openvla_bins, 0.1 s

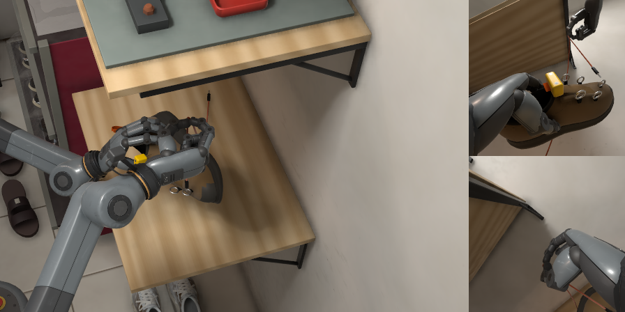R -73 -64 1394, 15 -79 60, 99 16 -3, 0, tips 18 37 107, 24 49 109, 6 45 63, -14 43 56. L -159 -9 1686, 99 5 16, -14 76 64, 58, tips 17 -9 124, 27 -82 125, 6 -86 125, -16 -88 121. Camera 1558, 5 -59 -81

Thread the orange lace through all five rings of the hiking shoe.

128 127 129 128 128 128 0 128 128 128 128 128 128 128 128 128 128 128 128 128 128 128 128 128 128 113 128 128 128 128 128 128 128 128 128 128 128 128
